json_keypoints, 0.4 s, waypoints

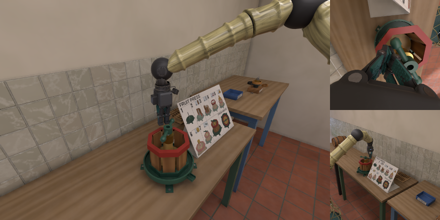R 769 57 221, 0 1 -100, -96 28 0, 0. Base. Camera 301 408 575, 70 -54 -45, -62 -78 -2
{"arm": {"points": [768.9, 56.8, 341.3, 778.5, 54.7, 221.3, 759.3, 60.2, 221.3]}, "base": [0.0, 0.0, 0.000]}

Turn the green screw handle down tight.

{"arm": {"points": [684.0, 9.8, 341.2, 693.7, 7.1, 221.2, 674.2, 12.7, 221.2]}}
